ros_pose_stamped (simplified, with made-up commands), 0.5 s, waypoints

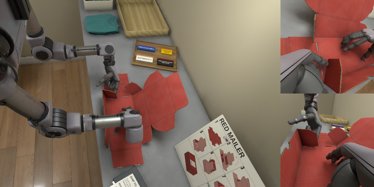R 416 -80 21, -35 31 -88, 49 86 11, 96, tips 15 -12 123, 26 104 125, 5 106 125, -16 106 122, -40 102 103. L 356 87 56, -56 -70 -44, -74 19 64, 71, tips 15 12 123, 26 -105 125, 5 -43 74, -11 -40 66, -27 -37 59. Base. Camera 301 -603 986, 20 56 -80, 98 -18 12
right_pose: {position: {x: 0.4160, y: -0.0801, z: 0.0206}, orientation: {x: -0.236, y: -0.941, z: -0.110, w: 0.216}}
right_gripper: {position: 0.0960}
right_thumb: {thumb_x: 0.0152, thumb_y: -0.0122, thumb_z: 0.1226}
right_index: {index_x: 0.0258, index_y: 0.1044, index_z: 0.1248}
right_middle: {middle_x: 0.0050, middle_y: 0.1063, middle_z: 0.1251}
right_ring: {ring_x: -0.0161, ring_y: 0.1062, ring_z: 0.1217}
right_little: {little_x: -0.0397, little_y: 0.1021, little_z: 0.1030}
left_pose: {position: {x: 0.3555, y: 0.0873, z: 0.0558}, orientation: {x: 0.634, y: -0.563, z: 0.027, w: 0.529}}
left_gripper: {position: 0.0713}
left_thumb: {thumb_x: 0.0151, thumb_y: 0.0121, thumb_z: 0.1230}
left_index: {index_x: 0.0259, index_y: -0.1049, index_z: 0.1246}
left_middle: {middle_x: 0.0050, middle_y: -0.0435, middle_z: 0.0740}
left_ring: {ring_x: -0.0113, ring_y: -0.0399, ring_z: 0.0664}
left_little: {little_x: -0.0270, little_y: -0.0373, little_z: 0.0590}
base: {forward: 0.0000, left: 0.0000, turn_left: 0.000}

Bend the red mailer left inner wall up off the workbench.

right_pose: {position: {x: 0.4115, y: -0.0801, z: 0.0112}, orientation: {x: -0.237, y: -0.939, z: -0.114, w: 0.220}}
right_gripper: {position: 0.0875}
right_thumb: {thumb_x: 0.0089, thumb_y: -0.0066, thumb_z: 0.1228}
right_index: {index_x: 0.0261, index_y: 0.1049, index_z: 0.1246}
right_middle: {middle_x: 0.0050, middle_y: 0.1059, middle_z: 0.1250}
right_ring: {ring_x: -0.0161, ring_y: 0.1010, ring_z: 0.1232}
right_little: {little_x: -0.0399, little_y: 0.1012, little_z: 0.1031}
left_pose: {position: {x: 0.3422, y: 0.1255, z: 0.0590}, orientation: {x: 0.674, y: -0.521, z: 0.079, w: 0.518}}
left_gripper: {position: 0.0706}
left_thumb: {thumb_x: 0.0152, thumb_y: 0.0124, thumb_z: 0.1234}
left_index: {index_x: 0.0257, index_y: -0.1046, index_z: 0.1251}
left_middle: {middle_x: 0.0050, middle_y: -0.0435, middle_z: 0.0739}
left_ring: {ring_x: -0.0113, ring_y: -0.0399, ring_z: 0.0666}
left_little: {little_x: -0.0270, little_y: -0.0373, little_z: 0.0589}
